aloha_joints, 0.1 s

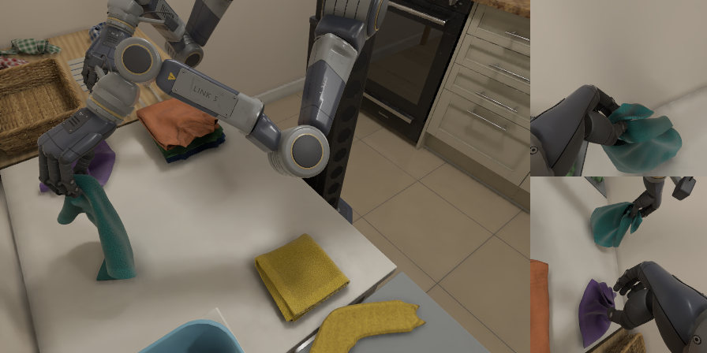R joints 24 40 -39 112 31 -94 -22, 505 -107 982, 30 -17 -94, 63 78 6, 30, tips 15 24 124, 21 69 126, 4 69 125, -13 70 122, -28 72 109. L joints 25 57 -52 87 11 -79 42, 656 162 995, 29 4 -96, -95 -14 -29, 2, tips 16 -41 122, 21 -59 126, 2 -57 126, -13 -51 122, -27 -51 109. Torso joints 558. Base. Camera 609 682 1415, -39 -58 -71, -83 56 0
[0.432, 0.992, -0.907, 1.517, 0.198, -1.378, 0.726, 0.02, 0.016, -0.041, 0.122, 0.021, -0.059, 0.126, 0.002, -0.057, 0.126, -0.013, -0.051, 0.122, -0.027, -0.051, 0.109, 0.423, 0.706, -0.689, 1.956, 0.546, -1.644, -0.385, 0.31, 0.015, 0.024, 0.124, 0.021, 0.069, 0.126, 0.004, 0.069, 0.125, -0.013, 0.070, 0.122, -0.028, 0.072, 0.109, 0.558, 0.000, 0.000, 0.000]

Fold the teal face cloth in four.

[0.469, 1.046, -0.887, 1.592, 0.266, -1.461, 0.692, 0.00, 0.021, -0.079, 0.099, 0.019, -0.030, 0.113, 0.005, -0.043, 0.119, -0.012, -0.048, 0.121, -0.027, -0.051, 0.109, 0.420, 0.677, -0.749, 2.026, 0.481, -1.650, -0.409, 0.32, 0.015, 0.024, 0.124, 0.021, 0.069, 0.126, 0.005, 0.070, 0.125, -0.013, 0.070, 0.122, -0.027, 0.072, 0.109, 0.558, 0.000, 0.000, 0.000]
